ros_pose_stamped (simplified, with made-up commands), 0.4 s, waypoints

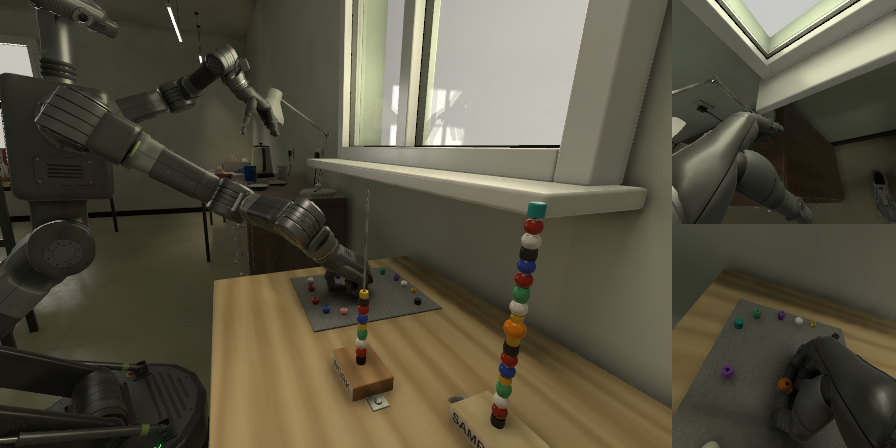R 434 -575 2, 18 25 -95, 81 -59 0, 7, tips 17 30 106, 18 60 107, 6 44 72, -10 40 64, -21 39 57. L 497 -86 362, 0 0 -100, -100 0 0, 96, tips 15 12 123, 21 -106 124, 4 -106 125, -13 -107 122, -28 -104 102. Camera -2 -1010 315, 65 72 -25, 74 -67 2
right_pose: {position: {x: 0.4340, y: -0.5747, z: 0.0018}, orientation: {x: -0.879, y: -0.449, z: -0.140, w: 0.073}}
right_gripper: {position: 0.0068}
right_thumb: {thumb_x: 0.0174, thumb_y: 0.0301, thumb_z: 0.1063}
right_index: {index_x: 0.0181, index_y: 0.0603, index_z: 0.1074}
right_middle: {middle_x: 0.0065, middle_y: 0.0437, middle_z: 0.0721}
right_ring: {ring_x: -0.0101, ring_y: 0.0402, ring_z: 0.0639}
right_little: {little_x: -0.0211, little_y: 0.0394, little_z: 0.0573}
left_pose: {position: {x: 0.4967, y: -0.0861, z: 0.3624}, orientation: {x: 0.707, y: -0.707, z: -0.001, w: 0.000}}
left_gripper: {position: 0.0960}
left_thumb: {thumb_x: 0.0151, thumb_y: 0.0120, thumb_z: 0.1231}
left_index: {index_x: 0.0211, index_y: -0.1057, index_z: 0.1242}
left_middle: {middle_x: 0.0040, middle_y: -0.1062, middle_z: 0.1253}
left_ring: {ring_x: -0.0125, ring_y: -0.1069, ring_z: 0.1216}
left_little: {little_x: -0.0281, little_y: -0.1044, little_z: 0.1022}

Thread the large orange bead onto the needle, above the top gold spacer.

right_pose: {position: {x: 0.4337, y: -0.5756, z: 0.0109}, orientation: {x: -0.879, y: -0.449, z: -0.140, w: 0.073}}
right_gripper: {position: 0.0029}
right_thumb: {thumb_x: 0.0183, thumb_y: 0.0327, thumb_z: 0.1054}
right_index: {index_x: 0.0184, index_y: 0.0565, index_z: 0.1060}
right_middle: {middle_x: 0.0065, middle_y: 0.0437, middle_z: 0.0682}
right_ring: {ring_x: -0.0101, ring_y: 0.0401, ring_z: 0.0610}
right_little: {little_x: -0.0211, little_y: 0.0395, little_z: 0.0548}
left_pose: {position: {x: 0.4966, y: -0.0857, z: 0.3624}, orientation: {x: 0.707, y: -0.707, z: -0.001, w: 0.000}}
